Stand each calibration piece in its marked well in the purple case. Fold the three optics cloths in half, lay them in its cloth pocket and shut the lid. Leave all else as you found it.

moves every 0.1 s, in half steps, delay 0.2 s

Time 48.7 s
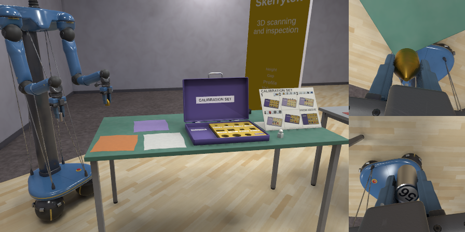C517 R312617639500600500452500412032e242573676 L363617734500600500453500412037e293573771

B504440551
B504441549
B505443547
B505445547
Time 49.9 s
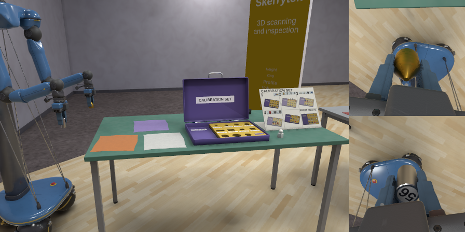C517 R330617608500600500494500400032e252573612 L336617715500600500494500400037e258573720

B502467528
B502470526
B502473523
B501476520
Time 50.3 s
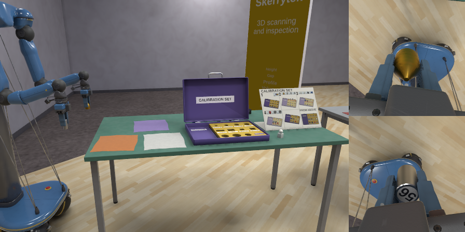C517 R336617602500600500503500400032e257573599 L331617710500600500504500400037e253573707

B501480517
B501483514
B501486512
B500489509
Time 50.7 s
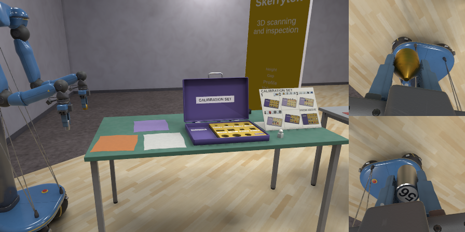C517 R340617598500600500510500400032e262573591 L329617706500600500510500401037e251573698

B500493506
hold
B500499501
B500497503
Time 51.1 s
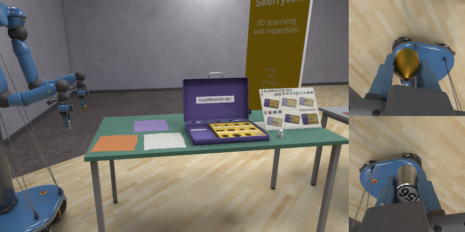C517 R342617597500600500513500401032e264573587 L328617704500600500513500401037e250573694

B500493506
B500489508
B500486511
B500483514
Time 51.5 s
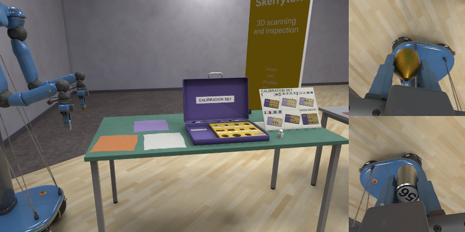C517 R343617598501600500514500401032e265573586 L327617704500600499514499401037e249573692

B500480517
B500477519
B499474522
B499471525
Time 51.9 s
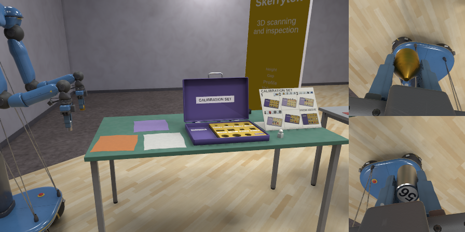C517 R345617594500600500518500402032e268573580 L325617701500600500518500402037e248573686

B500469527
B501465529
B500462532
B500460534
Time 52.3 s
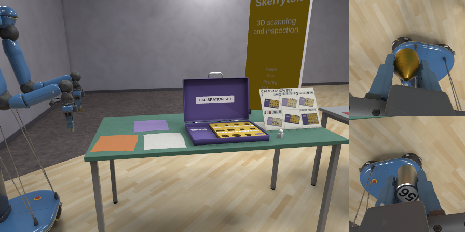C517 R349617592501600500525500403032e273573571 L321617696500600500526500403037e246573675

B500458536
B501455538
B501453540
B500450542
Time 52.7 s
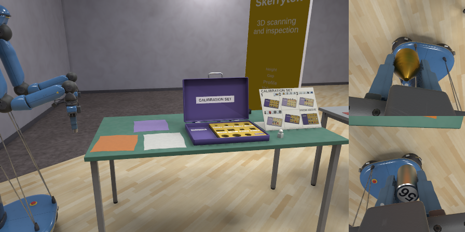C517 R356617587500600500535500406032e283573559 L318617688500600500536500407037e244573660

B500448544
B501446545
B501445546
B501444548
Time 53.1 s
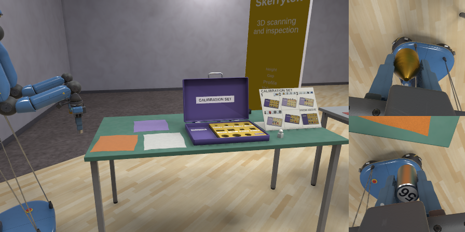C517 R365617583501600500547500412032e296573546 L314617678500600500548500412037e245573640

B501442550
B501440550
B501440550
B502439552
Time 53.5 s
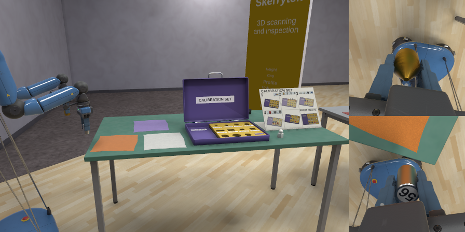C517 R376617580501600500560500420032e313573533 L311617666500600500560500420037e248573619

B502438552
B501437553
B501438553
B501437553
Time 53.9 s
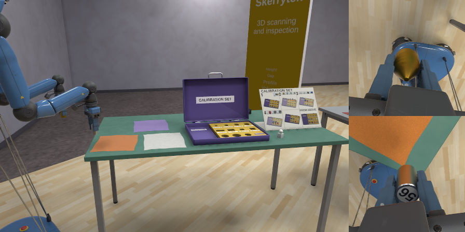C517 R388617578500600500572500430032e334573521 L310617653500600500572500431037e256573596

B501437553
B501437553
B502438553
B502438553
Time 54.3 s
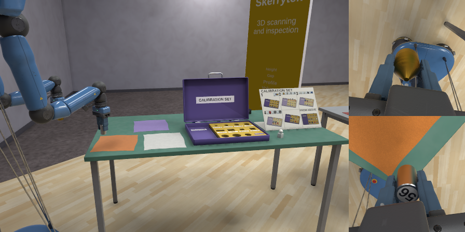C517 R401617579500600500582500443032e356573513 L311617639500600500583500444037e267573574

B501439552
B501440550
B501441550
B501442549
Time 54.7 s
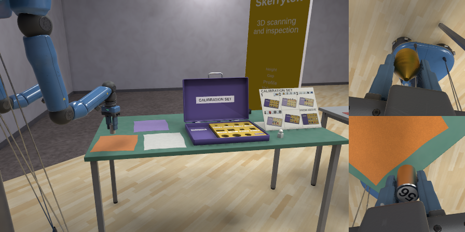C517 R413617581500600500590500457032e380573510 L315617626500600500591500458037e282573555

B501444547
B501445547
B501447546
B501449543
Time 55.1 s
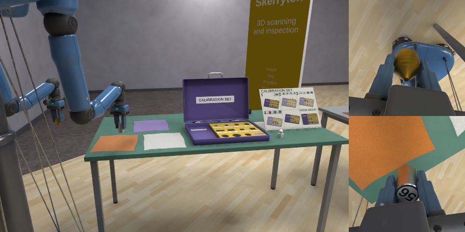C517 R424617585500600501596500472032e402573510 L320617615500600500596500472037e298573540

B500451541
B500453540
B500455538
B501457536
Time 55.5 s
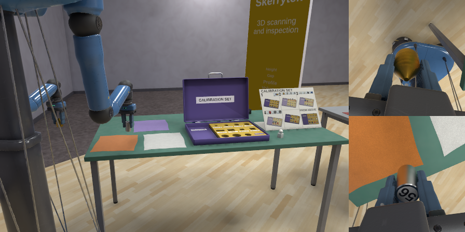C517 R433617590500600500599500485032e421573512 L326617606500600500599500486037e315573528

B500459534
B500462532
B500466530
B500468527
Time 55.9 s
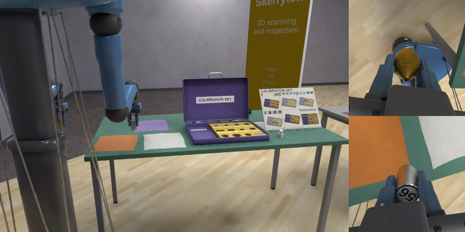C517 R440617595500600501600500496032e437573517 L332617598500600500600500497037e330573520

B500471524
B500474522
B500478519
B500480517
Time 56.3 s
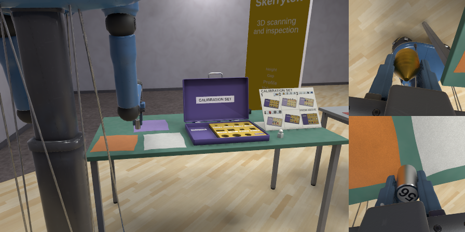C517 R445617600500600500600500505032e449573521 L337617594500600500600500505037e341573515

B500483514
B499487511
B499491508
B500493506
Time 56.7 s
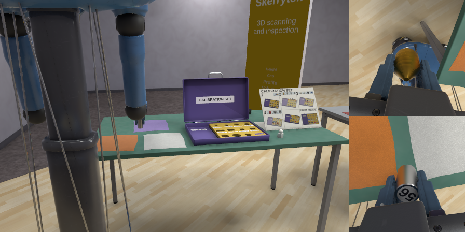C517 R447617603500600500599500510032e456573524 L340617591500600500599500511037e349573513

hold
B500498501
B500496500
B501491500
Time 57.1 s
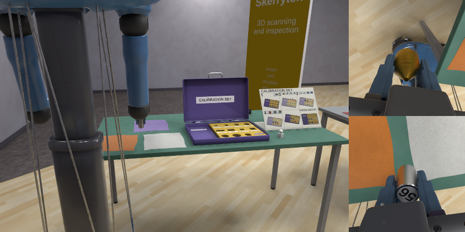C517 R448617604500600501599500512032e458573526 L341617590500600500599500513037e351573512

B502486500
B502481500
B503477500
B503473500
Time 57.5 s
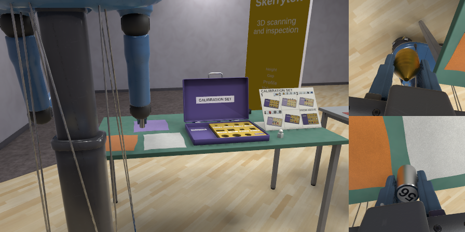C517 R451617604500600501599500512032e462573526 L344617590501600500599499513037e355573513

B504469500
B504465500
B505461500
B505457500
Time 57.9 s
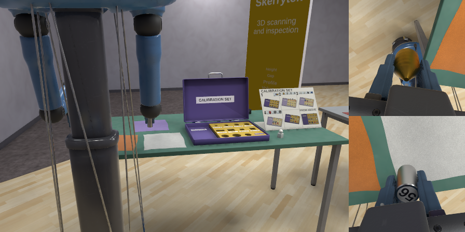C517 R463617608500600500599500512032e474573529 L356617594500600500599500513037e367573516

B505454500
B505451500
B506448500
B507445500
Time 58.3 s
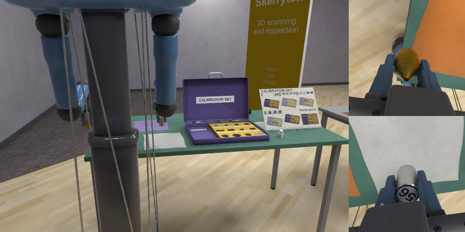C517 R481617612500600500599500512032e492573534 L374617598500600500599500513037e385573520

B507442500
B507440500
B507438500
B508437500
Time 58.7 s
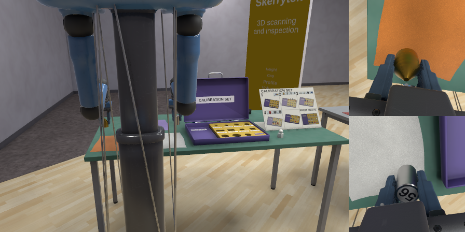C517 R505617618500600501599500512032e516573540 L398617604500600500599500513037e409573526

B508435500
B508434500
B508433500
B508432500
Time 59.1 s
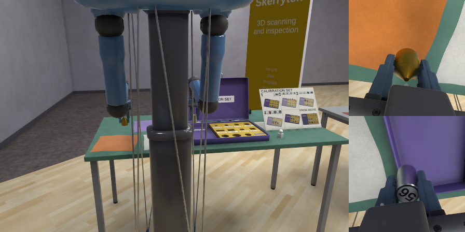C517 R533617625500600500599500512032e543573547 L426617611500600500599500513037e436573533

B508433500
B508433500
B508433500
B507433500
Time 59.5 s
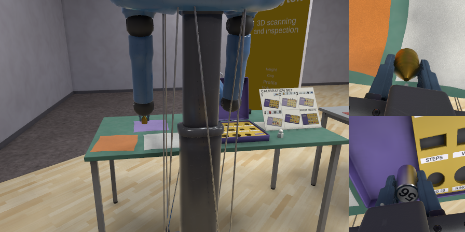C517 R563617633500600500599500512032e573573555 L456617619500600500599500513037e466573541

B507435500
B508437500
B508438500
B507439500
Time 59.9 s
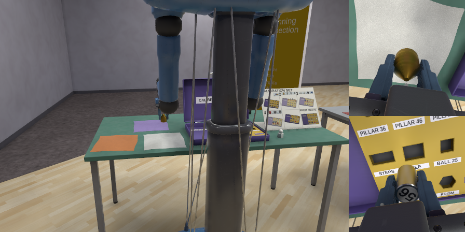C517 R592617640500600500599500512032e602573562 L485617626500600500599500513037e495573548

B507442500
B507445500
B506447500
B505450500
